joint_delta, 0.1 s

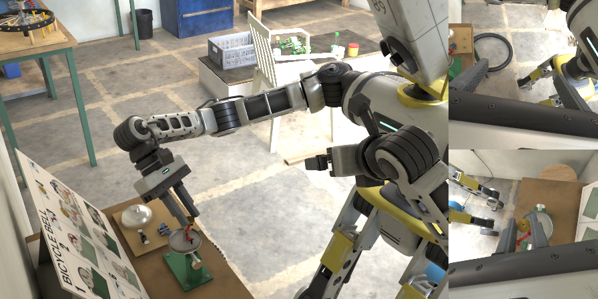R joints 68 32 -43 63 -80 105 -77, 521 -175 993, -21 64 -74, 95 31 -1, 22. L joints 75 33 -39 110 -55 90 -30, 316 34 1168, -34 -73 -60, -91 42 0, 110. Torso joints 390. Camera 851 434 1621, -48 -68 -56, -81 58 -1

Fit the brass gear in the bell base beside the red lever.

R535462448436509502439497 L498500500502499499500500 T501
